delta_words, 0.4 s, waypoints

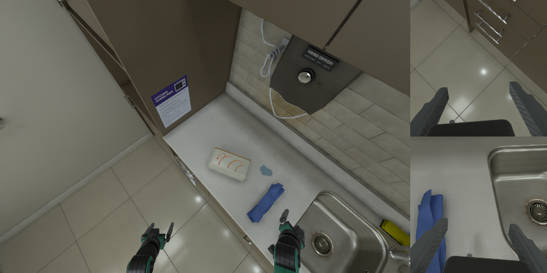R 387 763 -42, 57 74 34, 51 0 -86, 80. L -200 824 -62, 0 92 39, 100 0 2, 80. Base. Camera 918, 0 90 44, 100 0 0

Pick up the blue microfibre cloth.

R right 1 tipaway 0 L right 0 tipaway 0 B502506591
